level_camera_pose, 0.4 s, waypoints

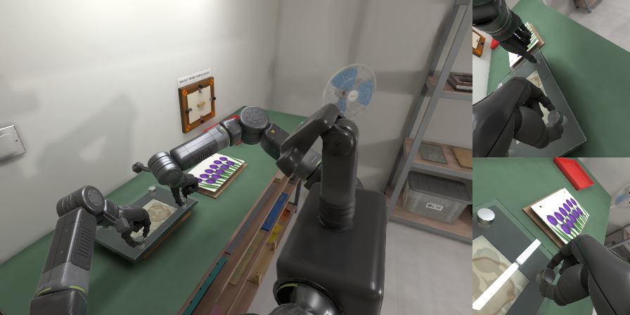R -180 574 699, 0 100 0, 26 0 97, 12, tips 15 28 125, 15 65 126, 7 44 74, -10 40 66, -22 40 59. L -273 574 521, 0 100 0, -50 0 -87, 12, tips 15 -28 124, 15 -67 125, 7 -43 74, -10 -40 66, -22 -39 59. Base. Camera 652, 1 50 87, 100 -1 0
R455644425500600500526500597012t500500500i500500500m500500500r500500500l500500500 L432643380500600500450500413012t500500500i500500500m500500500r500500500l500500500 B500500500

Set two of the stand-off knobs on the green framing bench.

R455643424500600500529500596000t501514496i502483495m500500497r500500497l501500498 L432643380500600500447500415000t500491497i502510497m500500498r500500498l500500498
